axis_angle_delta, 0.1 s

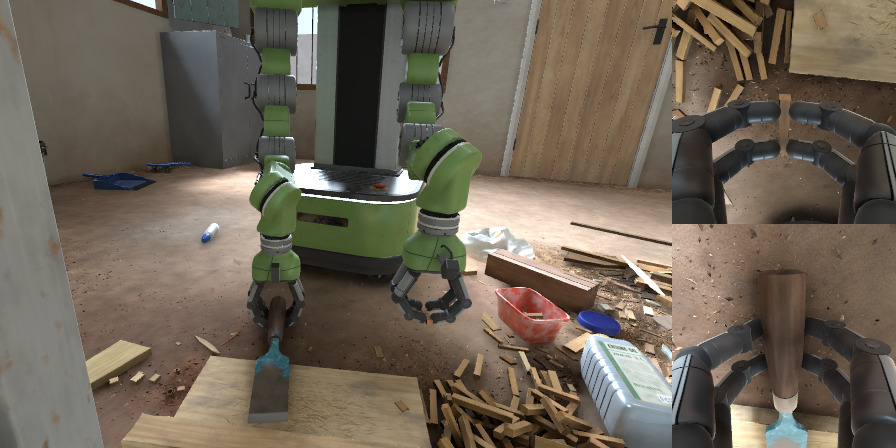R 473 -5 32, 0 0 -100, -41 91 0, 29, tips 18 -22 146, 18 22 147, -18 21 146, -18 -22 146. L 516 286 123, 1 0 -100, 27 -96 0, 5, tips 18 11 130, 18 -10 130, -18 -10 130, -18 10 130. Camera 1042 287 439, -91 -28 -31, -30 95 4

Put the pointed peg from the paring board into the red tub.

right position: 0.0 0.0 0.1; gripper: 1.4; thumb: 0.0 1.2 -0.4; index: 0.0 -1.8 -0.6; middle: 0.0 -1.6 -0.6; ring: 0.0 1.7 -0.6
left position: -4.5 4.0 0.9; rotation: 0.02 0.03 -1.00 14.5; gripper: 0.0; thumb: 0.0 -0.2 -0.1; index: 0.0 0.4 -0.2; middle: 0.0 0.4 -0.2; ring: 0.0 -0.3 -0.2
